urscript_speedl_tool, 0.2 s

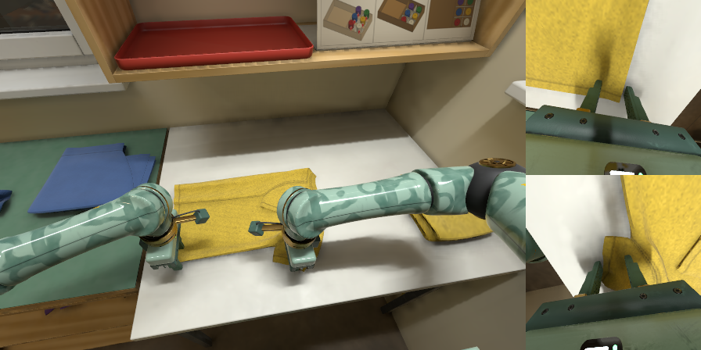R 71 544 213, 0 100 1, -14 -1 99, 40. L -206 543 216, 0 100 0, 15 0 -99, 41. Base. Head -9 49. Camera 1318, 0 75 66, 100 0 0

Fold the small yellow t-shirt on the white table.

speedl(in_tool([-0.001, 0.010, 0.000, -0.02, 0.00, 0.00]), a=5) # right
rq_move(178) # right
speedl(in_tool([0.001, -0.011, 0.004, 0.00, 0.00, 0.00]), a=5) # left
rq_move(182) # left
set_base([0.000, 0.000, 0.00])
set_head([0.00, 0.00])
